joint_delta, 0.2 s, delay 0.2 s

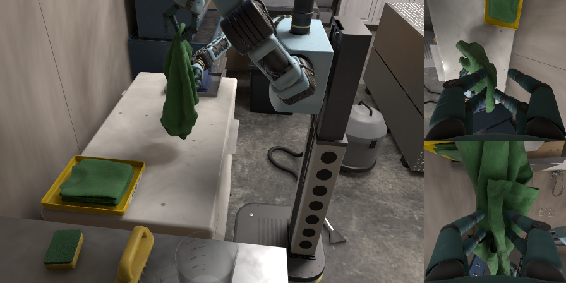R joints 69 49 -88 117 8 13 -27, 432 64 223, 16 99 0, -99 16 0, 34, tips 19 -25 131, 19 24 131, -19 24 131, -19 -25 131. L joints 145 35 -99 101 -64 94 69, 432 110 420, 42 0 -91, 90 8 42, 31, tips 19 28 131, 19 -19 131, -19 -13 132, -19 1 125. Torso joints 694. Base. Camera 193 1132 764, 10 -80 -59, -99 -13 1

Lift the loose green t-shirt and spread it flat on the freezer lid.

R499497501500500495499501t500500500i500500500m500500500r500500500 L500500500500500500500501t500500500i500500499m500514494r500494496 B500500500
